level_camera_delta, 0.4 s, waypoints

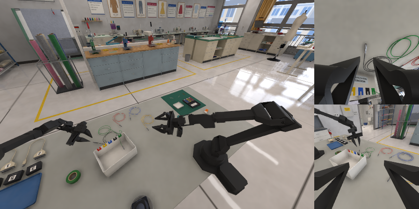R -9 468 402, -92 35 18, 20 4 98, 66. L -451 624 398, 48 87 9, 11 -16 98, 25. Camera 679, 0 63 77, 100 0 0

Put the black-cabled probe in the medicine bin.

R500500500500500500500 L513538507501505502500
